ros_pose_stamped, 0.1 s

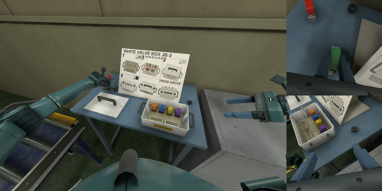R 330 -393 149, 55 53 -65, 70 -71 1, 79. L 709 140 30, 66 -18 -73, -27 -96 -1, 19. Base. Head -7 41. Camera 113 -10 445, 75 -9 -66, -12 -99 0
right_pose: {position: {x: 0.3299, y: -0.3927, z: 0.1493}, orientation: {x: -0.838, y: -0.346, z: -0.391, w: 0.157}}
right_gripper: {position: 0.0795}
left_pose: {position: {x: 0.7090, y: 0.1405, z: 0.0295}, orientation: {x: 0.920, y: -0.129, z: 0.367, w: 0.046}}
left_gripper: {position: 0.0187}
base: {forward: 0.0000, left: 0.0000, turn_left: 0.000}
head: {pan: -0.121, tilt: 0.720}

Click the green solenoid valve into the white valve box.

right_pose: {position: {x: 0.3300, y: -0.3926, z: 0.1493}, orientation: {x: -0.839, y: -0.346, z: -0.390, w: 0.157}}
left_pose: {position: {x: 0.7090, y: 0.1405, z: 0.0415}, orientation: {x: 0.920, y: -0.130, z: 0.367, w: 0.046}}
left_gripper: {position: 0.0088}
base: {forward: 0.0001, left: -0.0001, turn_left: 0.000}
head: {pan: -0.123, tilt: 0.720}
